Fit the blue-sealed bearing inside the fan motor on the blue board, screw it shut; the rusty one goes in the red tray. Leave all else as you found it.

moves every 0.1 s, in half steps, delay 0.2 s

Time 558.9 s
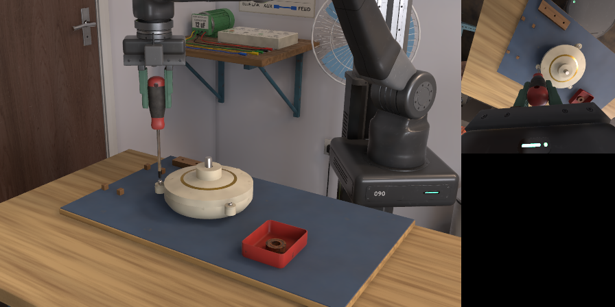C521 R465580516500600500600500507031e548514558

R499498498500386500500
R499498498500388500500
R501498497500388500500
R502500499500388500500
R502504499500394500500
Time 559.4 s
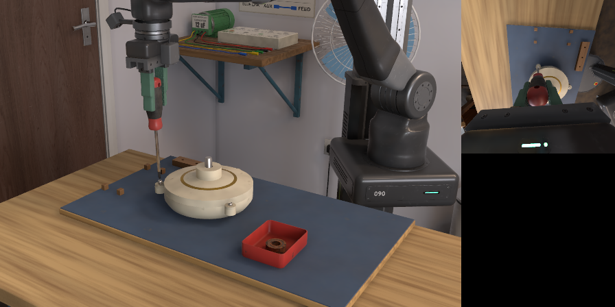C521 R464580515500600500541500591031e547515557

R503510501500434500500
R503510501500478500500
R503506501
R503504501500500500500
hold
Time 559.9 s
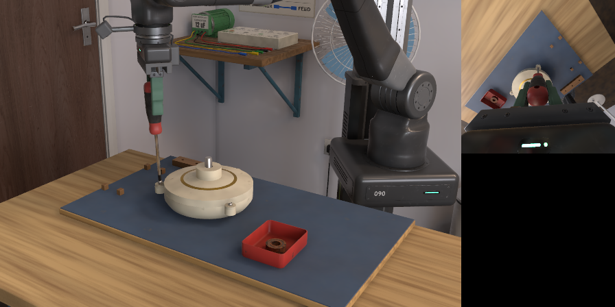C521 R464582515500600500471500596031e547515557

hold
R501504502500548500500
R501504504500596500500
R501504504500612500500
R502504506500614500500
R504504505500616500500
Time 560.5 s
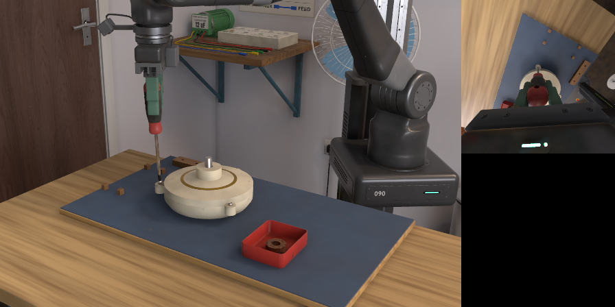C521 R464582515500600500515500599031e547515557

R504504505501616502500
R503504503501614502500
R503504503500614500500
R505504502500616500500
R505504502501616502500
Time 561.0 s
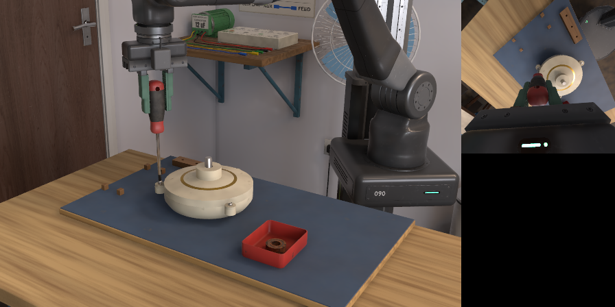C521 R465582516500600500594500534031e547514557

R504504501501614502500
R504504501500614500500
R504504501500616500500
R504504499501616502500
R504504499501614502500
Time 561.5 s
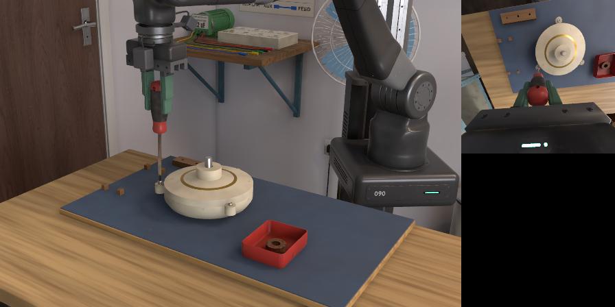C521 R465582516500600500582500442031e548514557

R502504499500614500500
R502504499500616500500
R502504499500616500500
R502504499501614502500
R502504499500614500500
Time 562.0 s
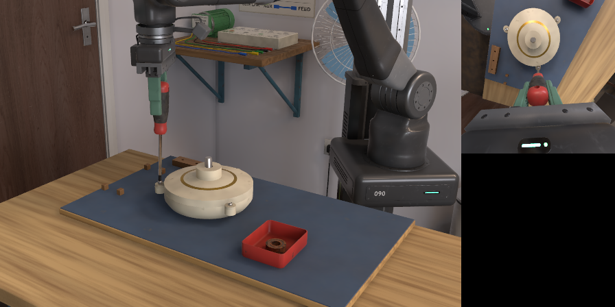C521 R466582515500600500477500403031e548514557

R499504498500616500500
R500502500500608500500
R500494500500566500500
R503486501500516500500
R503486503500458500500
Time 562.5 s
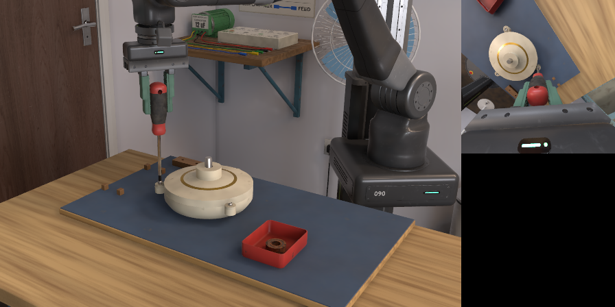C521 R465582515500600499408500461031e548514557

R505492502500412500500
R504496505500392500500
R504498505500388500500
R504498505502388499500
R504498505502388499500
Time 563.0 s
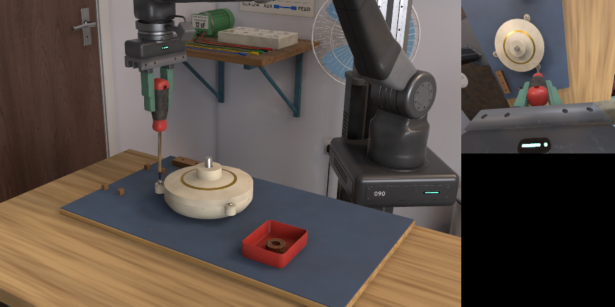C521 R466580515500600500443500418031e548514557

R501498504500388500500
R499498504499388498500
R499498504499386498500
R499498504500386500500
R499496504500388500500
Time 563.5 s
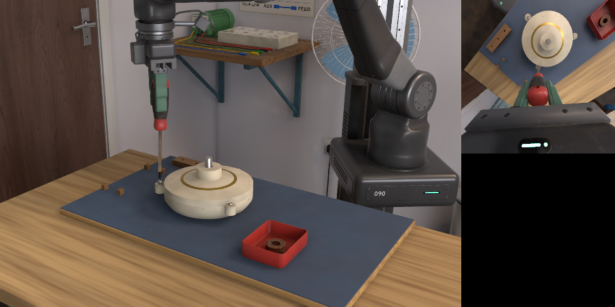C521 R465581516501600500545500411031e548514557

R501498504500388500500
R499498503500388500500
R498498501500388500500
R498498501500386500500
R500498500500386500500
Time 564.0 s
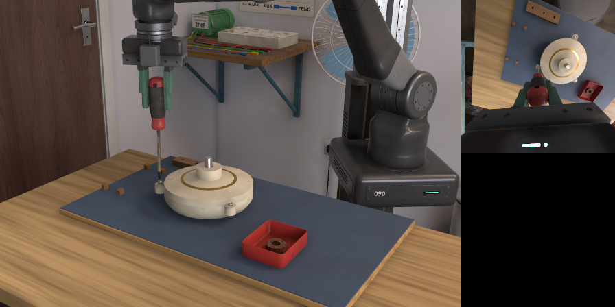C521 R465580516500600500600500496031e548514557

R500498500500388500500
R500498500500388500500
R502498499500388500500
R501498497500388500500
R501500497500386500500
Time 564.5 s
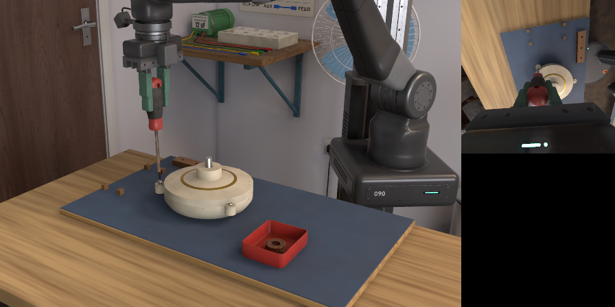C521 R464581516500600500551500586031e547515557

R502504499500394500500
R504508501500436500500
R503510501500478500500
hold
hold
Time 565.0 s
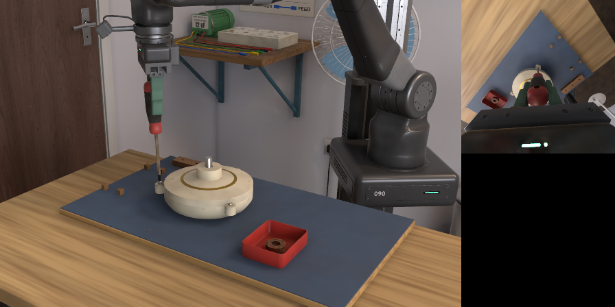C521 R464582515500600500472500596031e547515557

hold
R501504504500548500500
R501504504500596500500
R501504504500612500500
R501504504500614500500
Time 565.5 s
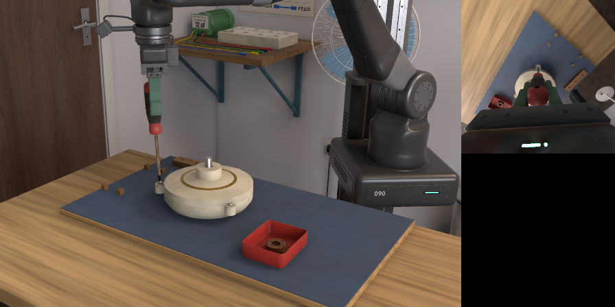C521 R464582515500600500484500599031e547515557

R504504505501614502500
R504504505501614502500
R503504503501616502500
R503504503500616500500
R505504502501616502500
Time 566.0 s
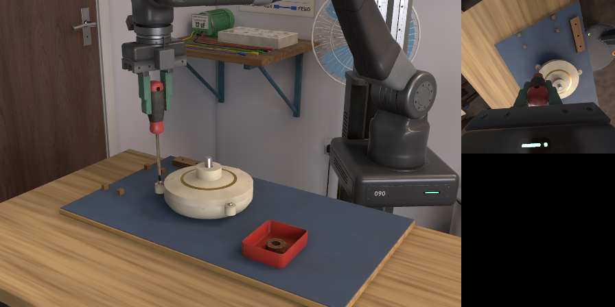C521 R464582516500600500585500553031e547515557

R505504502501614502500
R504504501501614502500
R503504501500616500500
R504504501500616500500
R504504501501614502500
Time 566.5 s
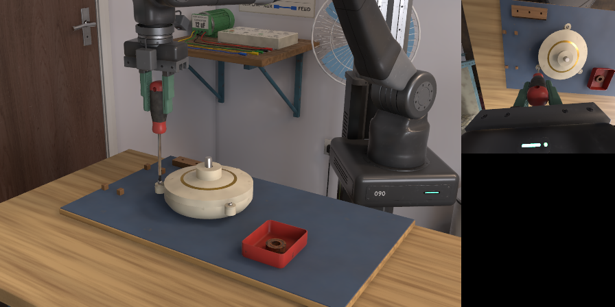C521 R465582516500600500587500451031e548514557

R504504499501614502500
R502504499500616500500
R502504499500616500500
R502504499501614502500
R502504499501614502500
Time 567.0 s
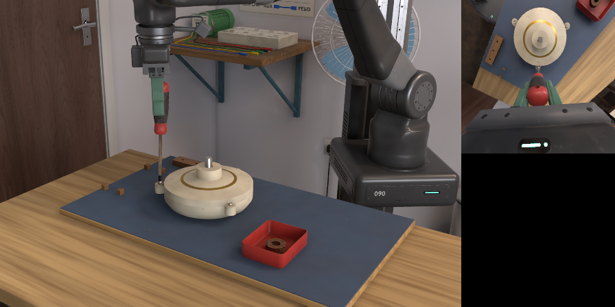C521 R466582515501600500499500400031e548514557

R500504500500616500500
R500504500500616500500
R500502500500608500500
R500494500500568500500
R503486501502516499500
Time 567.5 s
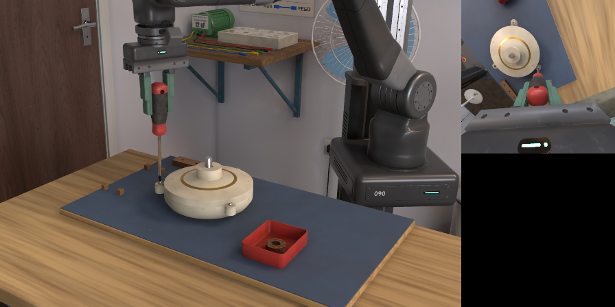C521 R465582515500600499412500452031e548514557

R505486502500456500500
R505492502500412500500
R504496505500392500500
R503498503500388500500
R502498506500388500500
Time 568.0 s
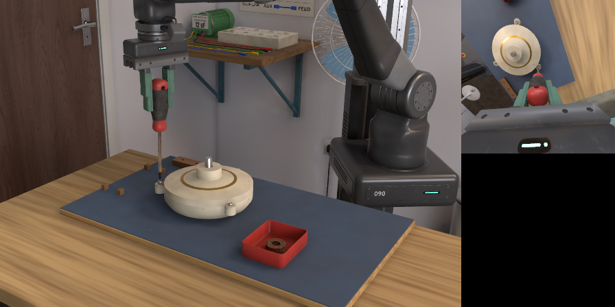C521 R466581515500600500427500432031e548514557

R502498506500388500500
R502498506500388500500
R501498504502388499500
R499498504502388499500
R499498504499386498500
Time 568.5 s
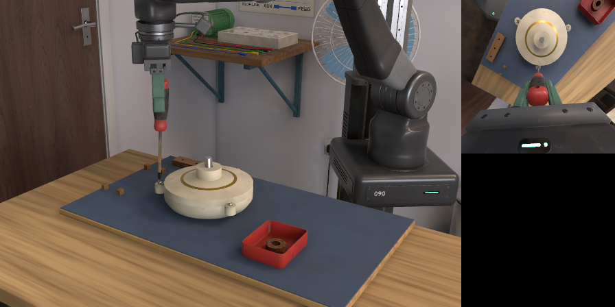C521 R466581516500600500525500403031e548514557

R499498504499386498500
R499498503500388500500
R501498502500388500500
R501498502500388500500
R498498501500388500500
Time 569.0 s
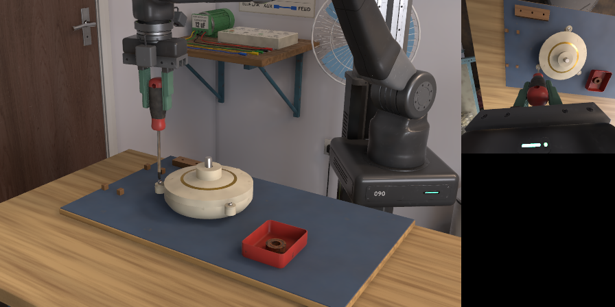C521 R465581516500600500597500475031e548514557

R498498501500386500500
R500498500500386500500
R500496500500388500500
R501496497500388500500
R501498497500388500500
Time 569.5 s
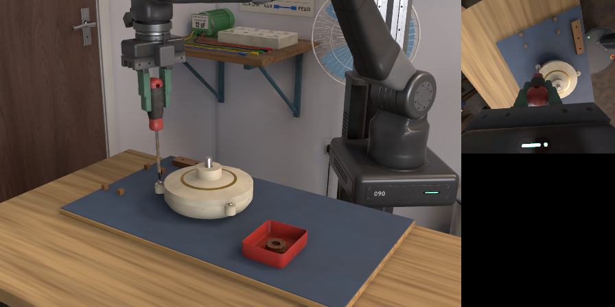C521 R464581516500600500568500573031e547515557

R502502499500388500500
R502504499500394500500
R502508499500434500500
R503510501500478500500
hold
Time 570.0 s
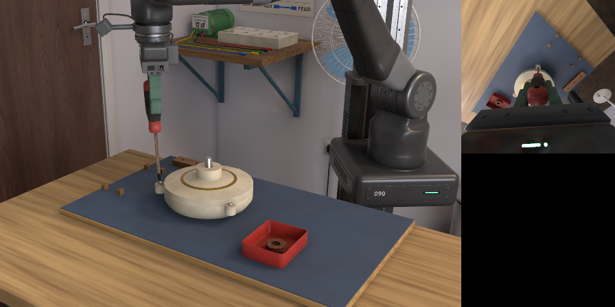C521 R464582515500600500475500597031e547515557

hold
R503504501500500500500
hold
R503504501500508500500
R501504504500548500500
R499504504500592500500
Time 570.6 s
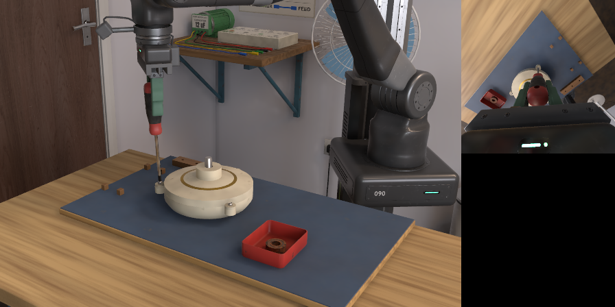C521 R464582515499600500471500596031e547515557

R501504504500610500500
R501504504500614500500
R504504505501614502500
R503504503499616503500
R503504503501616502500
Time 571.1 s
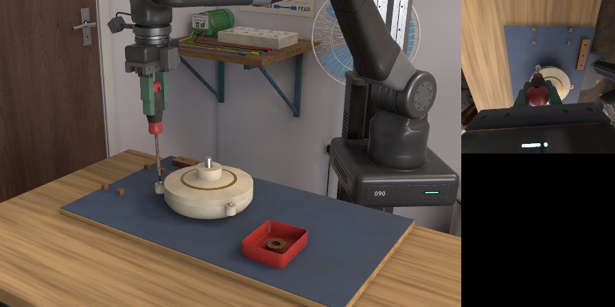C521 R464582516500600500546500589031e547515557

R503504503500614500500
R505504502499614503500
R505504502499616503500
R504504501501616502500
R502504499500614500500
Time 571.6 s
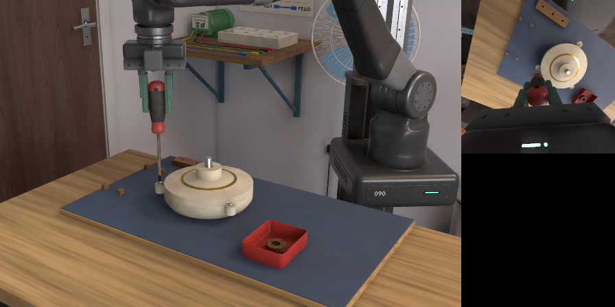C521 R465582516500600500600500492031e547514557

R502504499501614502500
R504504499501616502500
R504504499501616502500
R502504499501616502500
R502504499501614502500
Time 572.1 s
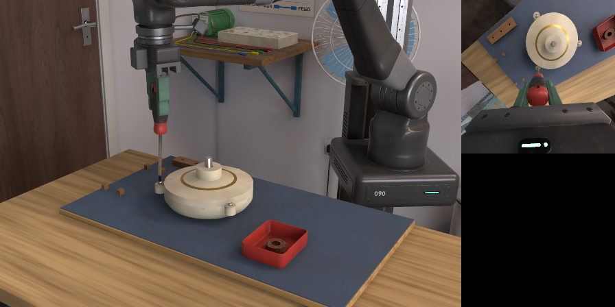C521 R466583516501600500541500409031e548514557

R502504499501614502500
R500504500501616502500
R500504500501616502500
R498504501501614502500
R498502501501606502500
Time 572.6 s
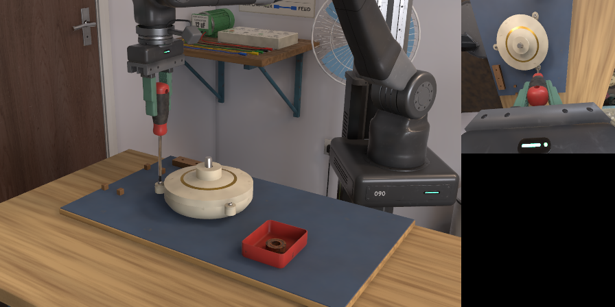C521 R466583515501600499439500421031e548514557

R501494502501568502500
R501486502501518502500
R503484503500458500500
R505492502502412499500
R504498505502392499500
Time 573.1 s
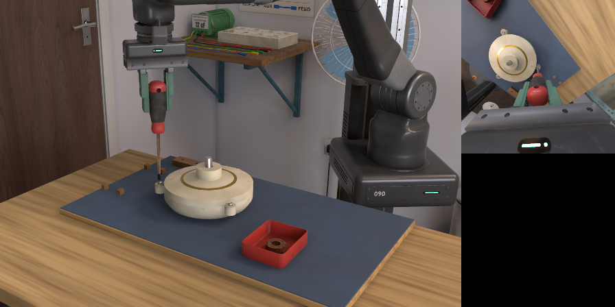C521 R465581515500600500407500464031e548514557

R504498505500388500500
R504498505499388498500
R504498505499388498500
R501498504500388500500
R499498504500386500500
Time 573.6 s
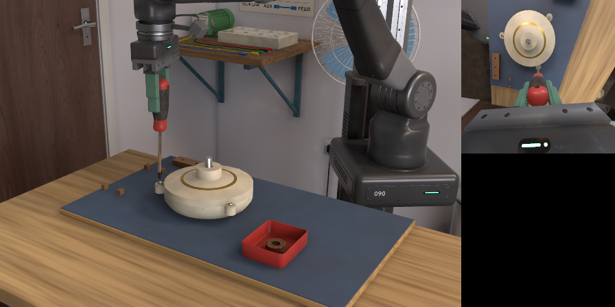C521 R466581515500600500482500402031e548514557

R499498504500386500500
R499498504500388500500
R501496504502388499500
R499498504502388499500
R499498503500388500500
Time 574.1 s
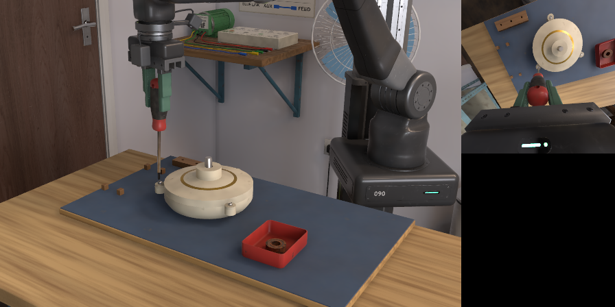C521 R465581516500600500571500429031e548514558

R498498501500388500500
R500498500500386500500
R500498500500386500500
R500498500500388500500
R500498500500388500500
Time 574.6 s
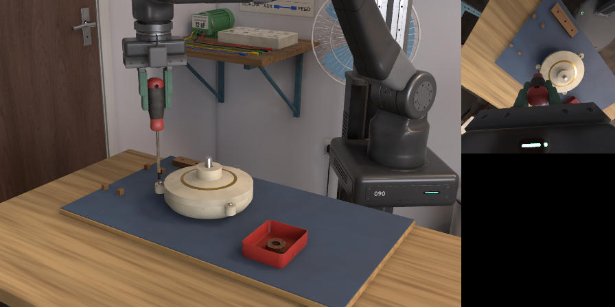C521 R464581516500600500592500539031e548514557

R499498498499388498500
R501498497499388498500
R502500499500386500500
R504502499500394500500
R503508501500436500500
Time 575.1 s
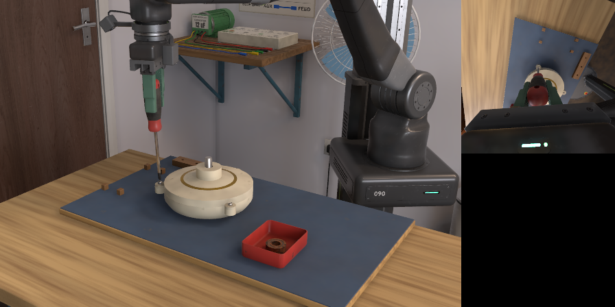C521 R464581515500600500511500599031e547515557

R503512501500478500500
hold
hold
R501504502500500500500
hold
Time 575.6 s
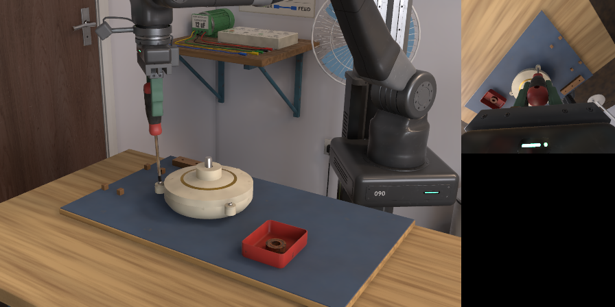C521 R464583515500600500471500596031e547515557

R501504502500508500500
R501504502500548500500
R501504504500592500500
R501504504501610502500
R503504503501614502500
R503504503501616502500
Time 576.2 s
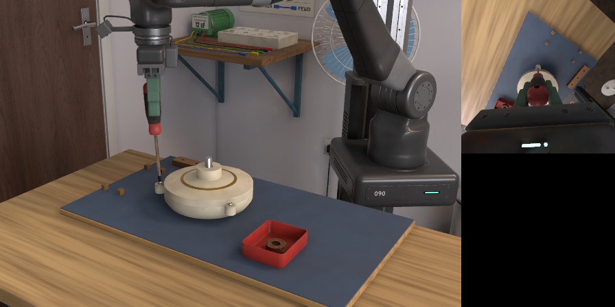C521 R464583515500600500505500600031e547515557

R503504503499616503500
R503504503498614501500
R503504503500614500500
R503504501501616502500
R504504501501616502500
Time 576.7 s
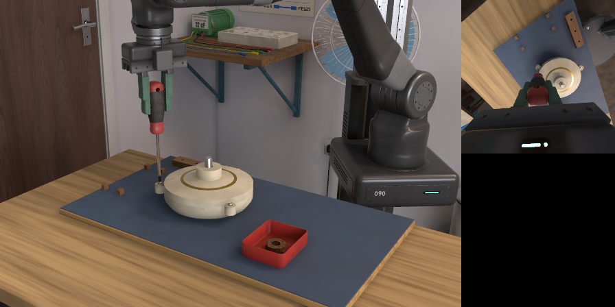C521 R464583516500600500590500544031e547515557

R504504501501614502500
R504504501501614502500
R504504501501616502500
R503504501501616502500
R502504499501614502500
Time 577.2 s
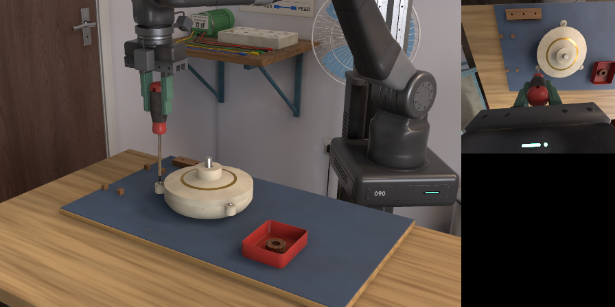C521 R465583516501600500582500442031e547514557

R502504499501614502500
R502504499501616502500
R502504499501616502500
R499504498501616502500
R499504498501616502500
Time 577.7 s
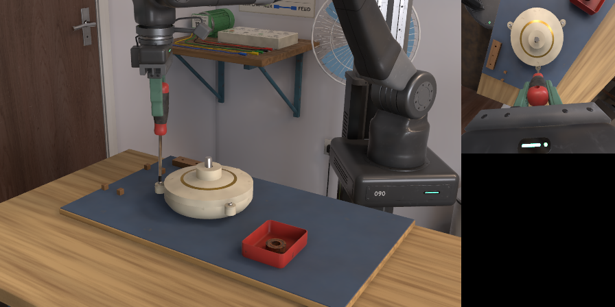C521 R466583515501600499488500401031e548514557

R498504501501614502500
R498502501501606502500
R501494502501568502500
R501486502501518502500
R503484503500458500500
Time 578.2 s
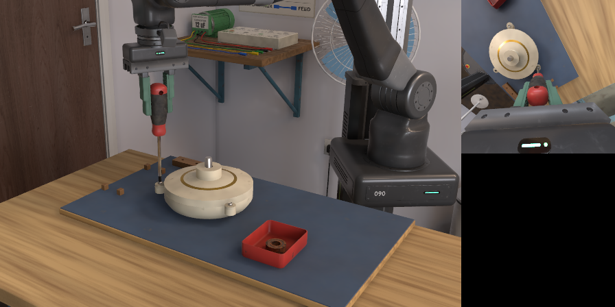C521 R465583515500600499408500460031e547515557

R505492502502412499500
R504498505502392499500
R504498505500388500500
R504498505499388498500
R502498506499386498500
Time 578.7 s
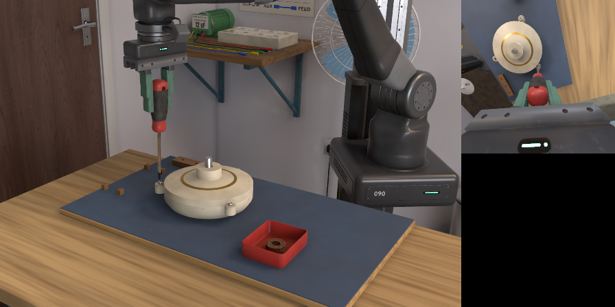C521 R465581515500600500435500424031e548514557

R501498504500386500500
R501498504500388500500
R501498504500388500500
R499498504500388500500
R499498504502388499500
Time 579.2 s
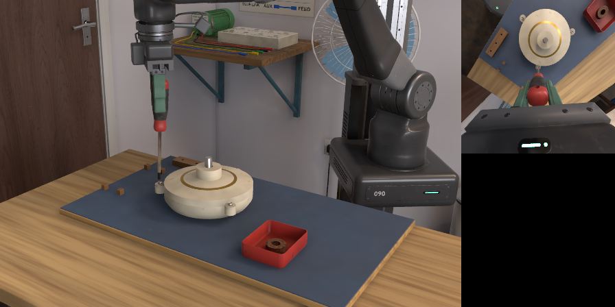C521 R465581516500600500525500403031e548514557

R499496503502388499500
R499498503500386500500
R499498503500386500500
R499498503500388500500
R500498500500388500500
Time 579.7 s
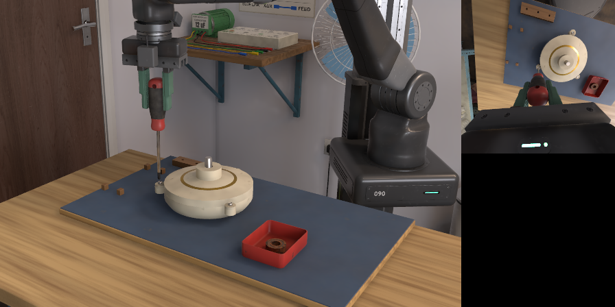C521 R465581516500600500599500486031e548514557

R499498498500388500500
R499498498500388500500
R500498500499386498500
R502498499499386498500
R502500499500388500500
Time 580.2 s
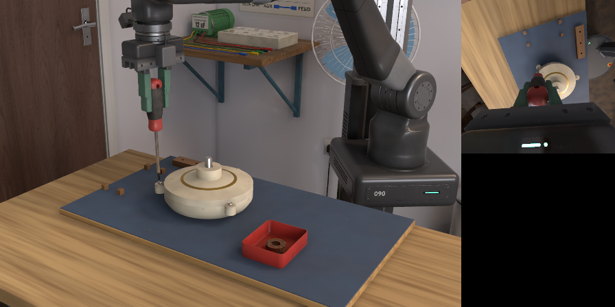C521 R464581516500600500560500580031e547515557

R504504499500396500500
R504508499500434500500
R503510501
hold
R501502502500500500500
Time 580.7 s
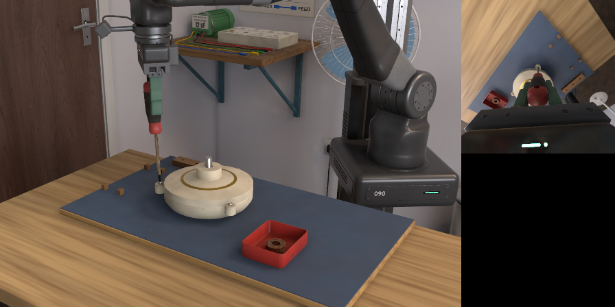C521 R464582515500600500475500597031e547515557

hold
hold
R501504504500548500500
R501504504501596502500
R501504504501614502500
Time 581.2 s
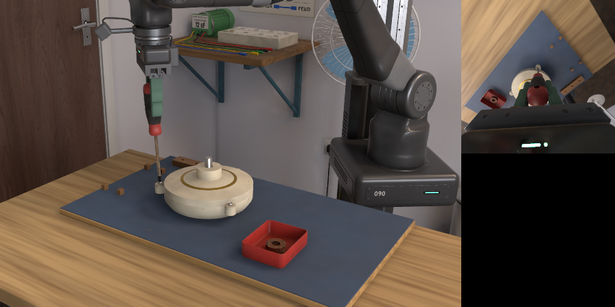C521 R464583515500600500471500596031e547515556

R501504504501614502500
R502504506498614501500
R504504505499616503500
R503504503501616502500
R503504501501614502500
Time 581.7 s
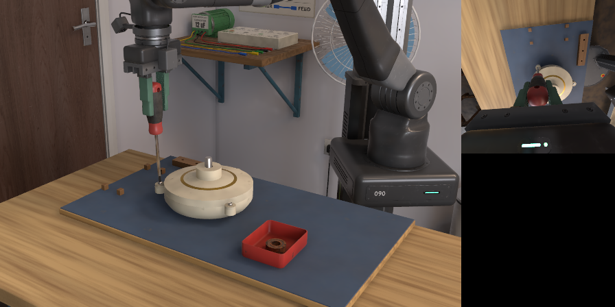C521 R464583516500600500563500577031e547515557

R503504501501614502500
R504504501501616502500
R504504501501616502500
R504504501499614503500
R503504501499614503500
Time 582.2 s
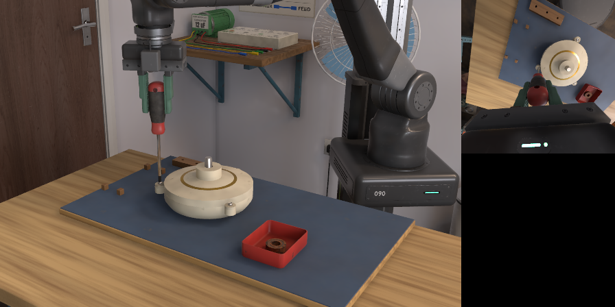C521 R465583516501600500598499481031e547515557

R502504499501616502500
R502504499501616502500
R502504499501616502500
R502504499501614502500
R499504498501614502500
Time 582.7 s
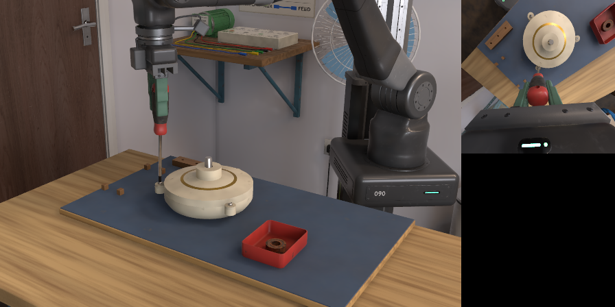C521 R466583516501600500531500405031e548514557

R500504500501616502500
R500504500501616502500
R500504500501616502500
R498502501503608501500
R500494500503566501500
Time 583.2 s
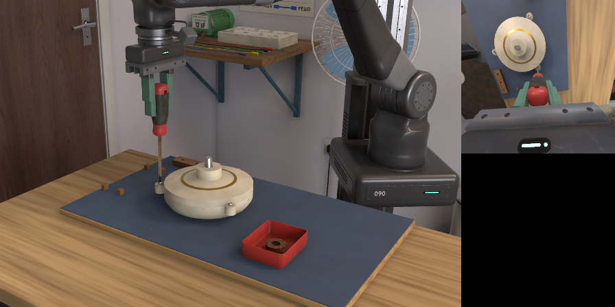C521 R465583515501600499431500428031e548514557

R501486502501516502500
R504484505501458502500
R506492504500412500500
R503498503499392498500
R501498504501388497500
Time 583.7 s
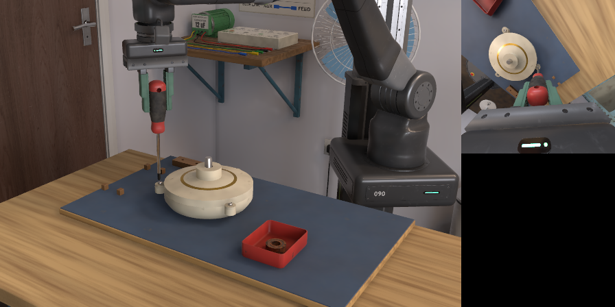C521 R465581515500600500410500456031e548514557

R502498506502388499500
R504498505500388500500
R504498505499388498500
R502498506499388498500
R499498504500386500500
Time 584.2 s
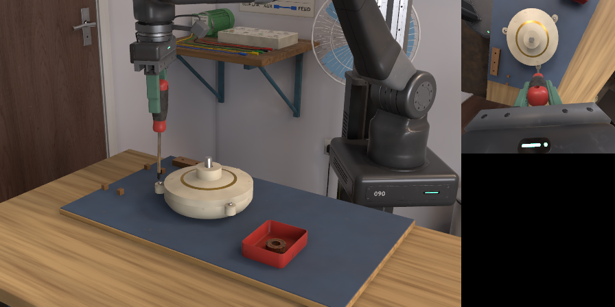C521 R465581515500600500493500400031e548514557

R499498504500386500500
R499498503500388500500
R499498503500388500500
R499498503500388500500
R499498503500388500500
